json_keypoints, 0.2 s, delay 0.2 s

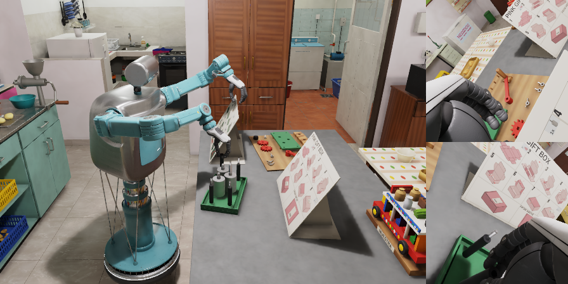R 560 -34 152, -2 -3 -100, 100 -7 -1, 10, tips 15 32 125, 24 57 125, 6 56 125. L 493 331 305, 0 0 -100, -100 -1 0, 27, tips 15 -26 125, 24 -68 125, 7 -68 126. Base. Camera 1113 -1346 854, -38 83 -41, 91 41 -1
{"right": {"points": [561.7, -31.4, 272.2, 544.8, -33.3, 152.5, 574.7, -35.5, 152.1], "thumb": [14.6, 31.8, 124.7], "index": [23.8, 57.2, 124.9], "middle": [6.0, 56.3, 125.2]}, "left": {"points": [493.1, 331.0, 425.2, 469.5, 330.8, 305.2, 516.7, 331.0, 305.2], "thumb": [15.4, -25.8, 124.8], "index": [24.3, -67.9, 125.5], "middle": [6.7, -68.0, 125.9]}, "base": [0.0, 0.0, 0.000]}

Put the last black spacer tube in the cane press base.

{"right": {"points": [561.2, -31.7, 233.7, 549.3, -33.9, 113.9, 569.2, -35.3, 113.6], "thumb": [14.7, 37.0, 123.4], "index": [23.2, 54.3, 123.9], "middle": [5.9, 54.1, 124.2]}, "left": {"points": [493.1, 331.0, 425.1, 469.3, 330.8, 305.1, 517.0, 331.0, 305.1], "thumb": [15.5, -26.4, 124.8], "index": [24.3, -67.6, 125.6]}, "base": [-0.2, 0.2, 0.000]}
